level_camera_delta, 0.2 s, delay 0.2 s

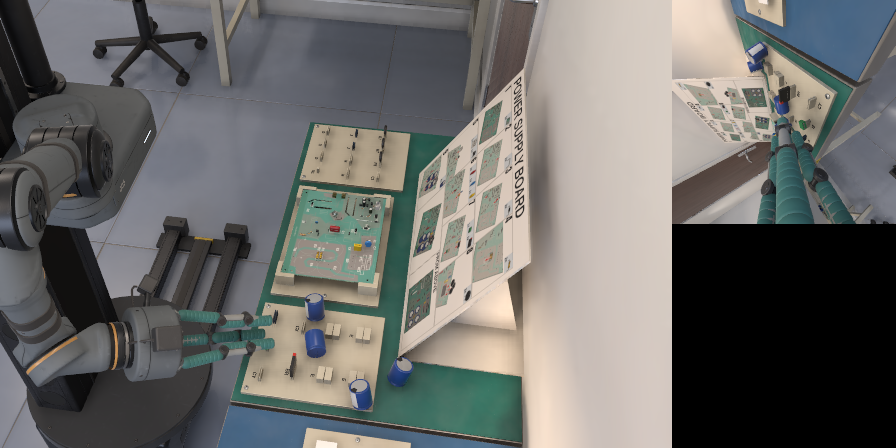R -111 916 630, 86 36 35, -15 84 -52, 23. Base. Camera 1775, 0 73 68, 100 0 0

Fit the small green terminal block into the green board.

R497503499529507491500 B500500500
